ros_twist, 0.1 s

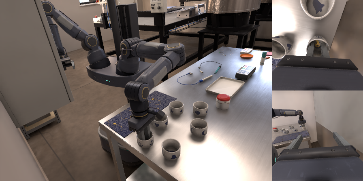R 387 -71 204, 47 88 -7, 88 -47 2, 110. L 448 556 20, 0 6 -100, 100 -3 0, 23. Camera 853 898 545, -65 -58 -49, -61 78 -11

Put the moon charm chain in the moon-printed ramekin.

right_twist: {linear: {x: 0.000, y: 0.000, z: 0.000}, angular: {x: 0.00, y: 0.00, z: 0.00}}
right_gripper: {position: 0.110}
left_twist: {linear: {x: -0.002, y: 0.000, z: -0.019}, angular: {x: 0.00, y: 0.00, z: 0.00}}
left_gripper: {position: 0.023}
